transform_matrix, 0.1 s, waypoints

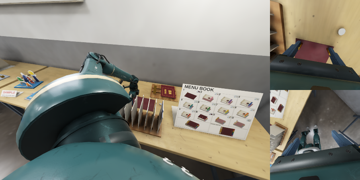R 375 -182 457, 0 0 -100, 0 -100 0, 110. L 354 557 20, 0 0 -100, 74 67 0, 95. Base. Head 59 40. Camera 73 73 602, 40 65 -64, 86 -52 0
right matrix: 1.000 0.000 0.000 0.375 0.000 -1.000 0.000 -0.182 0.000 0.000 -1.000 0.457; gripper: 0.110
left matrix: -0.674 0.739 0.004 0.354 0.739 0.674 0.000 0.557 -0.002 0.003 -1.000 0.020; gripper: 0.095
base: 0.000 0.000 0.000
head: 1.026 0.700

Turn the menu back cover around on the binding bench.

left matrix: -0.671 0.742 0.003 0.354 0.742 0.671 -0.001 0.557 -0.003 0.002 -1.000 0.026; gripper: 0.085
head: 1.008 0.697
